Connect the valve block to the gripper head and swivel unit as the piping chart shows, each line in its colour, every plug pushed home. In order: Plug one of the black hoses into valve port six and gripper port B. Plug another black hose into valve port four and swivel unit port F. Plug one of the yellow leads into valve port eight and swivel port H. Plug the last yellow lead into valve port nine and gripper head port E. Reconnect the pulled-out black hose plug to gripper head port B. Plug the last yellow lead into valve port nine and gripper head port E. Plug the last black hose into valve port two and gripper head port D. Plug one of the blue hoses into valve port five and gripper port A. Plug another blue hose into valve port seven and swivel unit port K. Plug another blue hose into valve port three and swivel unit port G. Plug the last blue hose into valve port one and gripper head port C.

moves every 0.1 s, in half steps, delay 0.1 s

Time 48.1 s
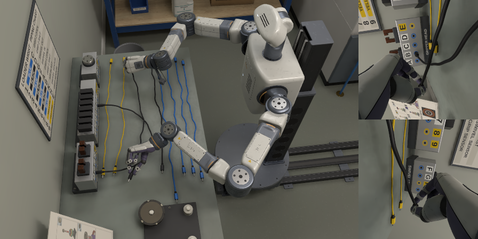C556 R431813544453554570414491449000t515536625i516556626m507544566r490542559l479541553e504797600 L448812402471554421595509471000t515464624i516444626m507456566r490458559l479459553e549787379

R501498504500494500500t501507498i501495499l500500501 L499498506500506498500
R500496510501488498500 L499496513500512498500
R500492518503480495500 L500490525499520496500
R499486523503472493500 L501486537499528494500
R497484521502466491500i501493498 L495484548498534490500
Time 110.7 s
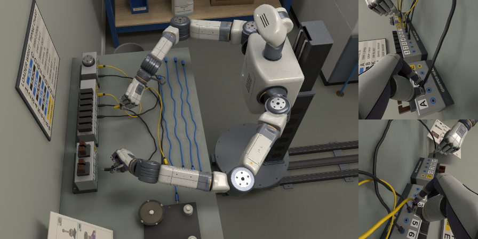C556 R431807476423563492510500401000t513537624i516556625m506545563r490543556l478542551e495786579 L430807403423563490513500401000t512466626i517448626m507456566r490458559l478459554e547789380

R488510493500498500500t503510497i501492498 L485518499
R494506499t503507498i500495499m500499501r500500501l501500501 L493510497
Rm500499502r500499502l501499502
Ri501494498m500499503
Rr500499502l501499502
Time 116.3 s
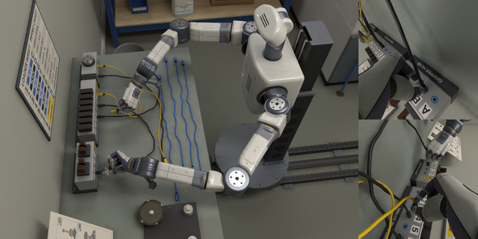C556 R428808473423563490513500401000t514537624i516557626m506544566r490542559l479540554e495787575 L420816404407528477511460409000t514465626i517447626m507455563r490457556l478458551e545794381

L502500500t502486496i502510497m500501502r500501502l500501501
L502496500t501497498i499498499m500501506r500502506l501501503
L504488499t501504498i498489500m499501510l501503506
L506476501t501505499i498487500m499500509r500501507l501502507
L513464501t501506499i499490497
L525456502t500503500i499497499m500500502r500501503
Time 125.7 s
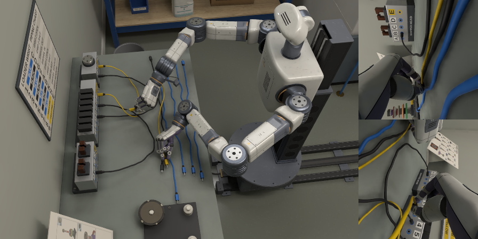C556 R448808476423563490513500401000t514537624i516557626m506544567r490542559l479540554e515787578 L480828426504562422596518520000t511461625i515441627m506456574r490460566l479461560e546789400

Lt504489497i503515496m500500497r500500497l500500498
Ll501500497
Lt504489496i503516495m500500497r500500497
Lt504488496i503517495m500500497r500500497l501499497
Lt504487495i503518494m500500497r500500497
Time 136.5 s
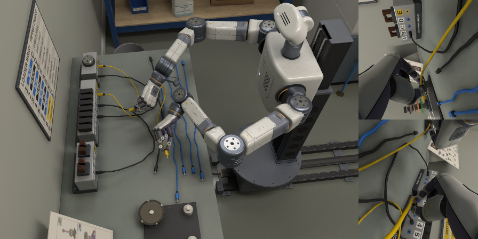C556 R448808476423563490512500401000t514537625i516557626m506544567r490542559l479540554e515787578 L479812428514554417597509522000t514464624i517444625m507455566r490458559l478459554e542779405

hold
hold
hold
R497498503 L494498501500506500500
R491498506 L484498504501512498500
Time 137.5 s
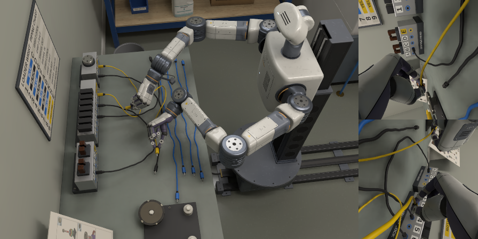C556 R443808479422563491513502401000t514537625i516557626m506544567r490542559l479540554e515786578 L470810430497554416600505499000t514464624i517444625m507456567r490458559l478459554e544777403

R474496519502500500500 L452492505501538494500t501492498m500499498r500499498l500500499
R473496523502500501500 L456490504501538496500t501491497i501508497m500500497l500499498
R473494523504500501500 L455490502503538495500t501490497i501510496m500500497r500499498
R473496525 L457492500503538493500
R475496524502500500500 L457492500501540494500t502490497i501511496m500499499l500500499
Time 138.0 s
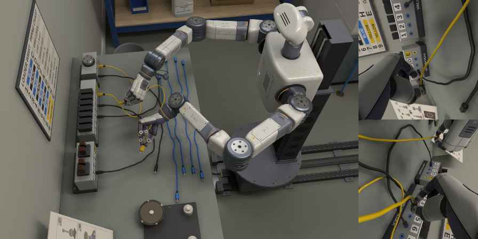C556 R436807485422563493513505401000t514537625i516557626m506544567r490542559l479540554e514785577 L457807431472556422594499466000t514463624i516445625m507456564r490457557l478458552e547775399

R473498527502500501500 L459492499501540494500
R474498529504500501500 L458492498501538494500
R476498528 L460494495499538494500
R474498529504500501500 L462498495499538496500e510496489
R476500530 L466500494501540496500e510492489
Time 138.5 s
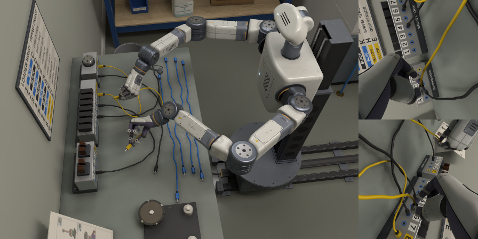C556 R429806492422563494513507401000t515537625i516557626m506544567r490542559l479540554e515785578 L445806431451557434577493437000t514464624i516445625m507455563r490457556l478458551e550774395

R477498532 L468500493501538494500
R479500534502500500500 L467500491499538494500
R477500534504500499500 L468500493499538496500
R479502534504500501500 L469500491499538496500
R479500534504500501500 L471500490499538494500
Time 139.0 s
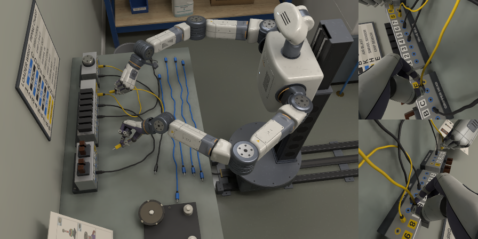C556 R423806500422563496513510401000t515537625i516557626m506544567r490542559l479540554e515785579 L436806430435560453551490415000t514464624i516445625m507455563r490457556l478458551e551773394

R482500535 L473500490497538497500
R482500535502502500500 L475500491497538497500
R481504533504502501500 L475502490497536497500
R482506529504500501500t500507497 L475504491499534496500t502492498i501509497r500500499
R480514521 L476516493498526499500t502495499i501505499
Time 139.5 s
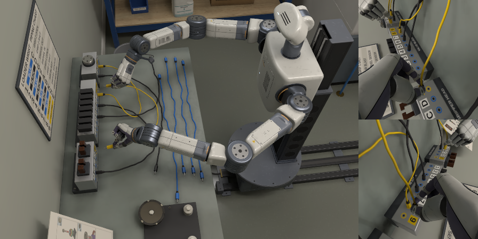C556 R418806509422562499512513402000t515537625i516557626m506544567r490542559l479540554e515785580 L429806428425562475521487403000t514464624i516445625m507455563r490457556l478458551e547778398

R478522513504500499500 L476524495496516499500t502496499i501504499m500501502r500500501l501500501
R481524505 L479524497496508499500r500501502l501501502
R486518501502500501500 L485516497m500501503r500501503
R494510499 L494508499l501501502
L498502500
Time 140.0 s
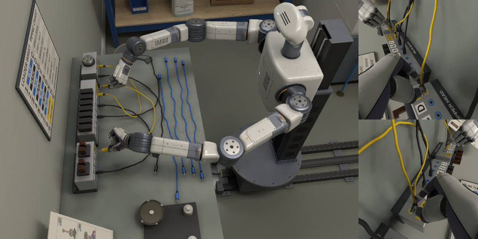C556 R414811512422562500513515402000t514537624i516557626m506544567r490542559l479540554e514786577 L424811427424562482510485402000t515464624i517445626m507456566r490458558l478459553e541782406

hold
hold
R498508499499500502500 L499508502499500504500
R496516499499498506500 L497516503499500506500
R493522497498498511500e502516510 L493524504498502511500
R491524496499498513500e502514508 L491524504499502513500
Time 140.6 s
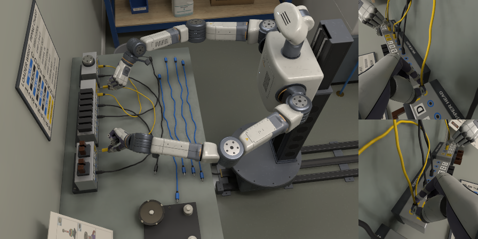C556 R413813512420560499513516402000t514537624i516557626m506544567r490542559l479540554e515788577 L423813428422560482511484402000t515464624i517445626m507456566r490458559l479460554e541784406

R491518498 L491518504
R489508498499498504500 L490506500
R492502502 L491502498
R493500504 L495500495
R493498506 L494500493
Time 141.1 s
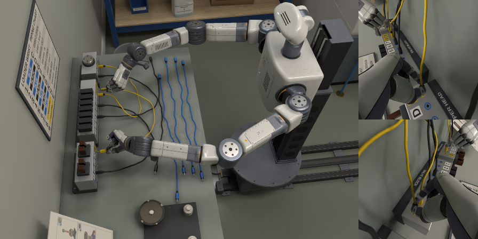C556 R411816511417555497513515402000t514537624i516557626m506544567r490542559l479540554e515790577 L421816428419556482511485402000t515464624i517445626m507456566r490458559l479460554e541787407

R495498503 L494500493499500502500
R496502501500500508500 L495500497498502511500
R496504501498498517500 L496502499498502519500t500494499i501506498
R496508501498498525500 L496508501498504525500t500493498i501508497m500500499r500500499l500499499e523526474
R498506499497498531500 L496508501497504531500t500492498i501509497m500499498r500499498e524530472
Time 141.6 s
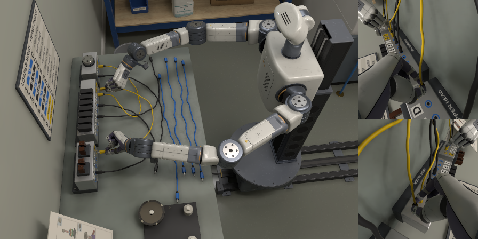C556 R410816512414551497513516402000t514537624i516557626m506544567r490542559l479540554e515792578 L420816427415551483511485402000t516464624i517445626m507456566r490458559l479460554e542789406

R500508498497498530500i501493498 L498508499497504530500t499491497i501509497l500499498e524536478
R498506500495496524500t501508498i501492497m500500499 L498504499497502523500t499490496i501510496m500499498r500499498
R496504501497498515500t502507499i501493498r500500499 L498502499497502515500t499489497i502511496
R496502501t502508498i501492498l500501499 L496500499
Rt502510497m500500498 Lm500500499
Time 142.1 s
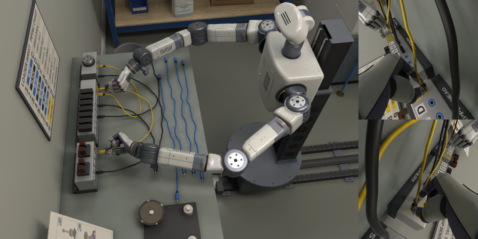C556 R409816512405531494512516402000t514536624i516556626m506544566r490542559l479540554e517799584 L420816428406531484511484402000t516464624i516445625m507455564r490457557l478459552e547796401

Rt501511497i501490497m500501498r499501498l500501499
Rt501512496i502489496m500501498l500501499
Rt501513495i502488495
R496504501m500500499l500500499
R494504499m500500499r500500499 L493500497
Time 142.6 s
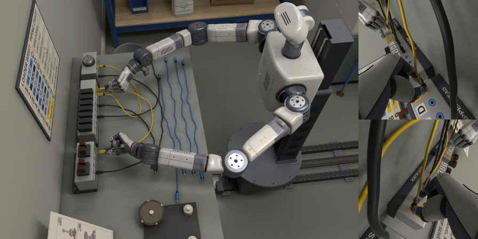C556 R409816511405530494511516402000t514537624i516556626m506545564r489543557l478542552e517799584 L420816428406531484511484402000t516463624i517445625m507455563r490457557l478459551e547797401

R491504498t502513496 L491500496
R487504499 L489500496
R484504500 L485502497
R482506500 L481504498
R482504500 L479504497
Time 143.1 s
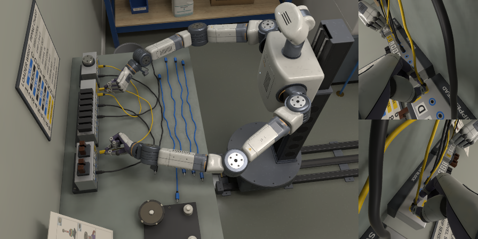C556 R408817511405530494511516402000t514537624i516556625m507545563r490543556l478542551e517799583 L420816427406531485511484402000t516463624i517445625m507455563r490457557l478459551e546797402

R480506501 L477506497t500494498i500507498
R478504503 L484504500t501493498i500507498
R474506502 L485506499t500498501i499500501m499502511r500503510l500502508
R472506503 L485506497i500500501
R476508502 L487508499
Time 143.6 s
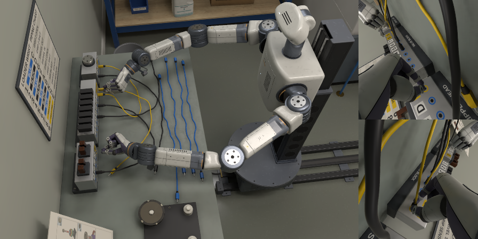C556 R407816511405530493512516402000t515537624i516556625m507545563r490543556l478542551e517799580 L416816427406530484511484402000t515460624i517449625m507456565r490458559l478459553e543797406

Lt501495498i501507498r500500501
L496506499t501493497i501509497m500500498r500500497l501500498
Lt501495498i501506498m501500497
Lm501500497r500500497l501500497
Lm500500497r500499498
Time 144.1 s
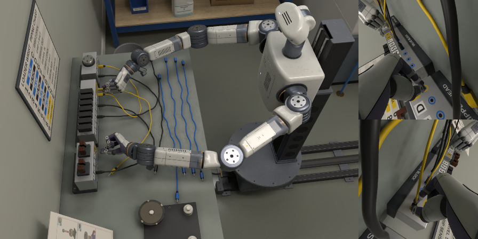C556 R406816511405530493512516402000t515537624i516556625m507545563r490543556l478542551e517799579 L416815427406530484511484402000t514460624i517449625m506457572r490460564l479461558e542797407

R494508499500500500500 Ll500499498
Li501504499m500499498r499499498
hold
hold
hold
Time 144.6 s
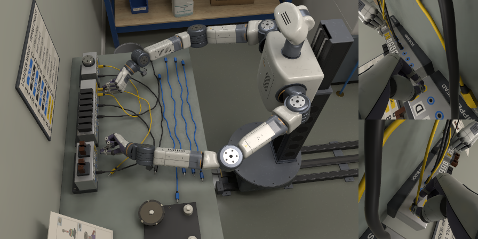C556 R407817511405530493512516402000t514537624i516556625m507545563r490543556l478542551e517800581 L415816427406530484511484402000t515460624i517449626m506456568r490459561l479460555e542797407

R490506500 Lt501495498
R488506501
R484508502 Lt501496499
R482508502
R478510501
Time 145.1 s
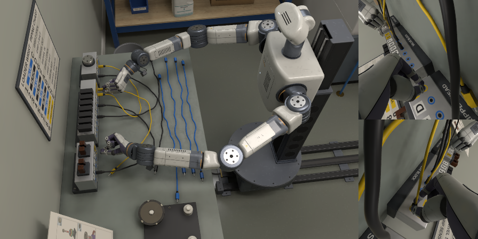C556 R407817511405530493512515402000t514537624i516556625m507545563r490543556l478542551e517800580 L415816427406530484511484402000t515460624i517449626m507456568r490459561l479459555e542797407

R474510502 Li501503499
R470512503 Lt500496498
R468512503
Lt500496499i499500500m500500501r500500501l500501501
R472512503 Li500501500
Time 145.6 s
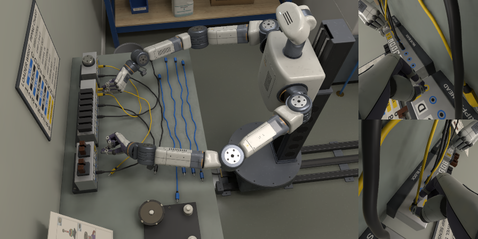C556 R406816511405530492513515402000t515537624i516555625m507545563r490543556l478542551e517800578 L416815427406530484511484402000t515461624i518450625m507456568r490459561l479459555e542797407

R474512504 Lt500494498i500502499
R478510503 Lt501495498l501500500
R484510502 Lr500500499
R488508501 Lm500500499l501500499
hold
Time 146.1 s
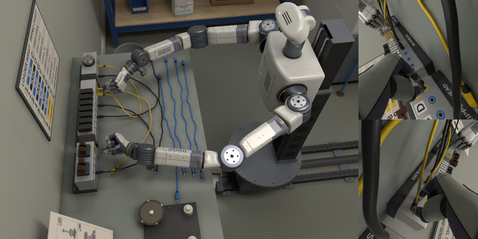C556 R406816511405530493512515402000t515537624i516555625m507545563r490543556l478542551e517800579 L416815427406530484511484402000t515460624i517449625m507456569r490459561l479460556e542797407

Li501503499
R486508501 Lr500499500
Lt500497499
Rt501510497i501491497 Li500503499
R488508503t500503499i500497499 L498506500t500501500i499499500m500500502r500500501l500500501
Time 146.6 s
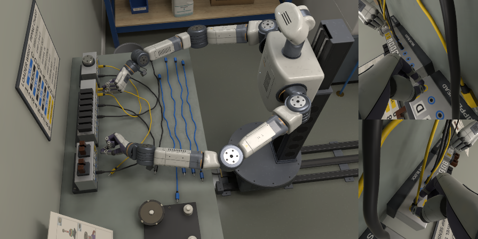C556 R406816511405530493512516402000t514537624i516556625m507545563r490543556l478542551e517800580 L415816427406530484511484402000t515460624i518448626m507456568r490459561l479460555e542797407

R490506502t500499500i500501500 L498504500t500508500i498491501m500501504r500501503l500500503
R490502502t500497500i500503500 L498500500t500512500i498486500m500500505r500502504l500501504
R492494502t500495500i499505500 L498490500m500500504
R497482503t501494500i499507500m500498503r500500503l501498502 L504480501i499494500r500500502l500500502
R507468503t501495500i499507500m500499503r500499504l501497503 L511468502t500501500
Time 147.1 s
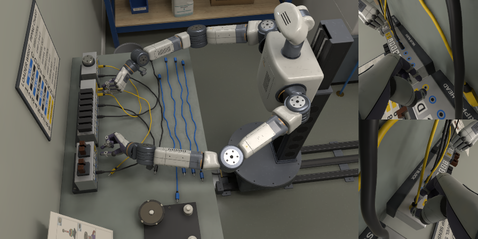C556 R406816511405530493512516402005t514533624i516560625m507545563r490543556l478542551e517799580 L416814427406530484511484402010t514471624i516435626m507456574r490461565l479461559e543796406

R525454502t501498500m500499507r500498507l501498505 L525456502r500499501
R536448504i500501500m500500505 L536448504
R536456504i500499500r500501503l500500503e506470542 L536456504
R527470502m500500502r500500502e503476528 L526470504
R513488501m500500502r500500502l500500502 L513486501
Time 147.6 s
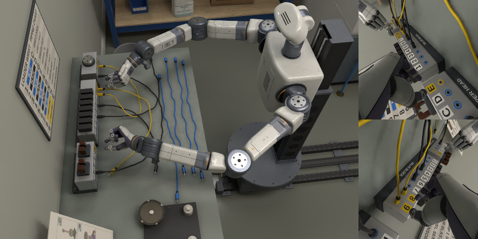C556 R413805512405530493512516402010t515530624i515565625m507543570r490541563l478539557e517794588 L423804428406530484511484402010t514471624i515435626m507456574r490460566l478461560e548791398

Rm500500502
R500500500m500500502l501500502 Lt501499501
Rm499500502r500499501
hold
R502502500 L502500500501496498500
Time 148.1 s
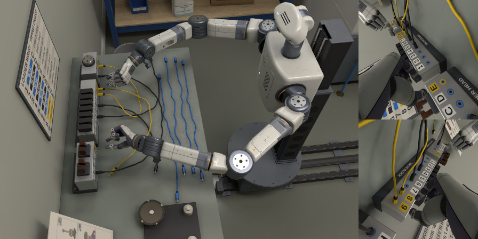C556 R414804512405530493512516402009t515530624i515564625m506543573r490540566l479539560e518792590 L424803428406530484511484402010t515470625i515435626m507456574r490460566l478461560e549790397

R503502495 L505500497504492493500
R508502490 L509498496507486486500
R511500485 L514498497510480481500e504454491
R513502485500500498500 L516496496513476476500e504452493
R515502484 L517496492515474476500e503456497
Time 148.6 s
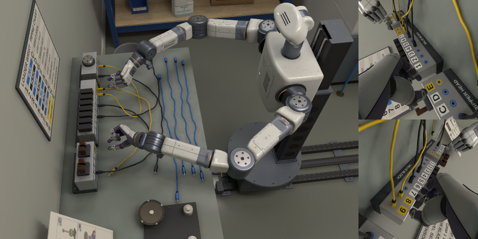C556 R415804510405530493512516402009t515530624i515564625m506543574r490540566l479539560e518792590 L426803427412541476521488403009t515470625i515435626m507456574r490460566l478461560e550784395

R514502482 L516496490515474478500
R514506480 L518500490515472478500
R516502480 L520498491516472480500
R518502479 L520498491517470484500
R519504477 L522500489518468488500
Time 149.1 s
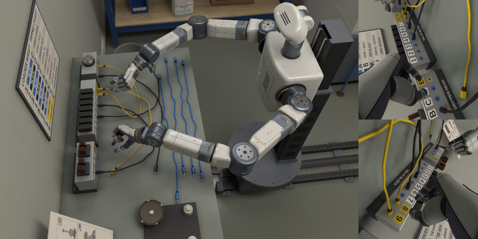C556 R419805505405531493512515402009t515530624i515564625m506543574r490540566l479539560e518793589 L431803424429561464542495410009t515470625i515435626m507456574r490460566l478461560e551775395

R519504475498500500500 L522500489516468490500
R520504473 L526504488513466493500
R520502473 L526502490510466500500
R522502472 L528504489505466505500e519488485
R522504472500500498500 L528504489500464510500e516490488
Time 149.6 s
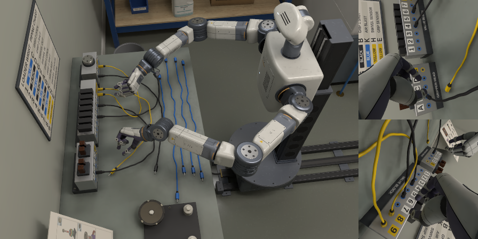C556 R424806498405531493512514402009t515530624i515564625m506543574r490540566l479539560e517795588 L438804420445569453567503426009t515470625i515435626m507456574r490460566l478461560e554771392

R521504475 L526504490495464512500
R519504477 L525506492493466514500
R517504477 L521506493489470515500
R517502477500502500500 L519506493487472513500
R512502483 L516504496488478509500
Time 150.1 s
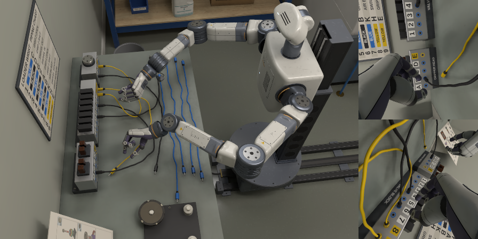C556 R429807492405531493512514402009t515530624i515564625m506543574r490540566l479539560e517797585 L445805417454559434585508448009t515470625i515435626m507456574r490460566l478461560e556771390

R508502490 L510502498493484506500
L504502499497492503500
hold
L500500500
hold
B501500500
B510500500
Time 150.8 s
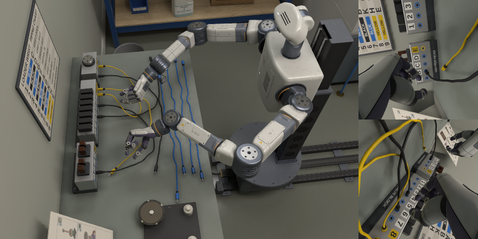C556 R431807490405531494511514402009t515530624i515564625m506543574r490540566l479539560e517798584 L447805417458554427589509456009t515470625i515435626m507456574r490460566l478461560e555772391

B525500500
L496504499 B539500500
B545500500
B539500500
B524500500
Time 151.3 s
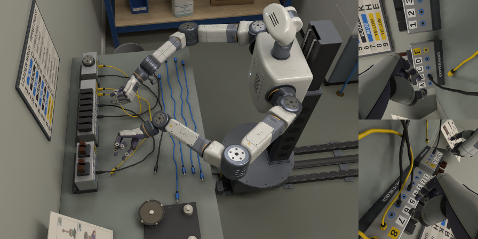C556 R417807488405532494511514402009t515530624i515564625m506543574r490540566l479539560e504798582 L433805415458555427589509456009t515470625i515435626m507456574r490460566l478461560e541772390

hold
hold
hold
hold
hold
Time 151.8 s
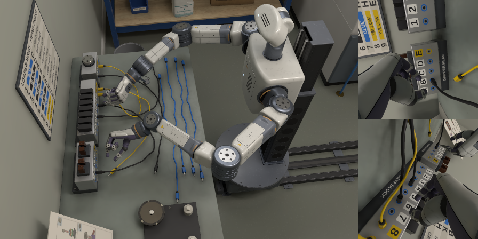C556 R412806488405531494511514402009t515530624i515564625m506543574r490540566l479539560e498798581 L428804414458554427589509456009t515470625i515435626m507456574r490460566l478461560e535772389

hold
hold
R502510500
R500522498
R498534499
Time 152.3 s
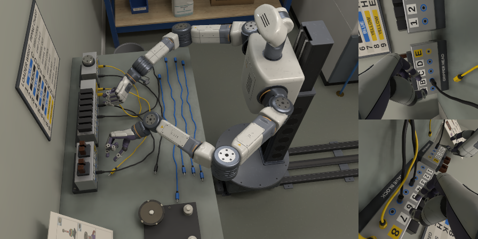C556 R412807488405531494511514402009t515530624i515564625m506543574r490540566l479539560e498798581 L428805414458554427589509456009t515470625i515435626m507456574r490460566l478461560e535772389

R498534499499498502500
R500530498
R498524500
R498516499
R498514499
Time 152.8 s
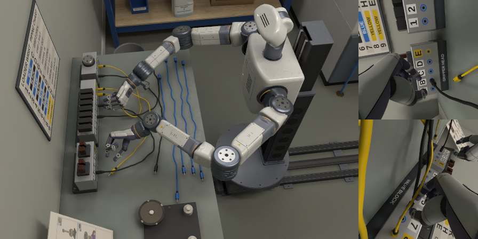C556 R411815487405530493512514402009t515530624i515564625m506543574r490540566l479539560e499802581 L428805414458554427589509456009t515470625i515435626m507456574r490460566l478461560e535772389

R498508500
hold
hold
hold
Rt500504500i500497500
hold
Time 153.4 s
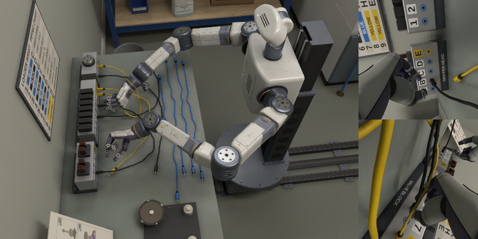C556 R411817487405530493512514402009t515530624i515564625m506543574r490540566l479539560e499803581 L428805414458554427589509456009t515470625i515435626m507456574r490460566l478461560e535772389

Rt500504500i500496500
Rt500504500i500496500
Ri500496500
Rt500504500i501496500m500500501
Rt500504500i500501500
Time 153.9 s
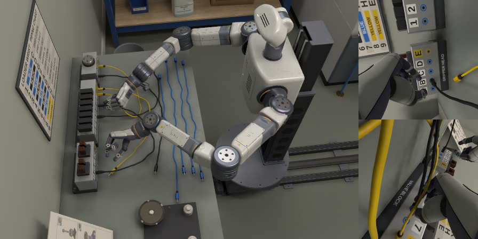C556 R411817487405530493512514402001t515535624i516559625m506543574r490540566l479539560e499803581 L428805414458554427589509456009t515470625i515435626m507456574r490460566l478461560e535772389

Rt500504500i500501500
Rt500502499i500496499
Rt500505498i501491498m500500498r500500498l500501498
Rt501509497i502487496m500500497r500500497l501500497
Rt501511496i502488496m500500497r500500497l501500497
R500500500m500500497r500500497l501500497
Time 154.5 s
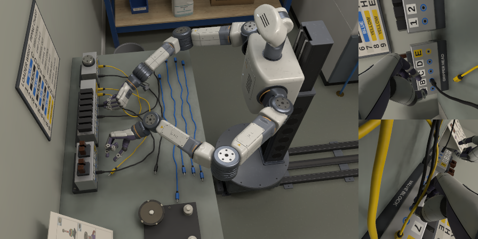C556 R411817487405530493512514402000t515538624i516557625m506543573r490540564l479539558e499803581 L428805414458554427589509456009t515470625i515435626m507456574r490460566l478461560e535772389

Rm500500497r500500497
Rm500500497r500500497l500500498
Rm500500497r500500497l500500498
hold
R498500500m500500497r500501497l500501498
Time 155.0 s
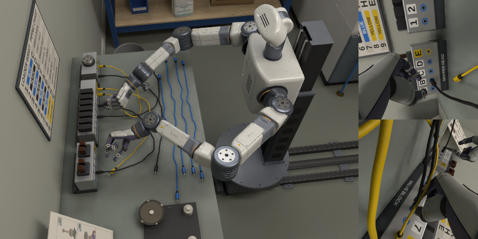C556 R411817487405530493512514402000t516538624i516557625m506544568r490540559l479539554e499803581 L428805414458554427589509456009t515470625i515435626m507456574r490460566l478461560e535772389

hold
R496500499m500500497
R494500499m500500497r500501499l500501499
hold
Rm500501498r500501499l500501499
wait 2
R492500502r499502499
R490500502
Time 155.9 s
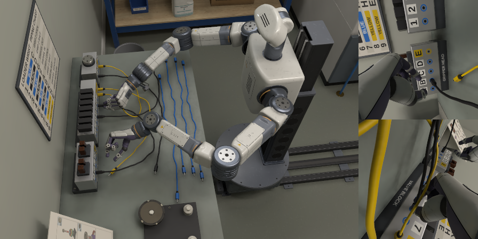C556 R411817487405531493512514402000t516538624i516557625m506545563r490542556l478541551e499803581 L428805414458554427589509456009t515470625i515435626m507456574r490460566l478461560e535772389

R486500503
R482502504
R479502505
R479502505
R481502505
